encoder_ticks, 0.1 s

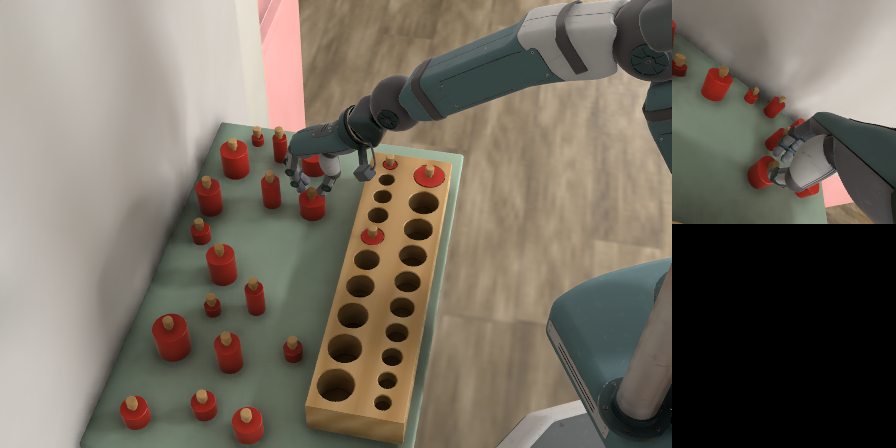R joints -50 23 107 9 0, 427 466 64, 5 6 -100, 64 77 8, 16, tips 15 31 124, 24 62 125, 7 63 125. Torso joints 438. Base. Camera -516 673 1062, 64 -17 -75, -27 -96 -2
1476,2308,3261,2152,2047,16,15,31,124,24,62,125,7,63,125,438,0,0,2048

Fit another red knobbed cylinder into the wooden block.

1476,2319,3269,2133,2047,9,15,35,124,24,57,125,7,59,125,438,0,0,2048
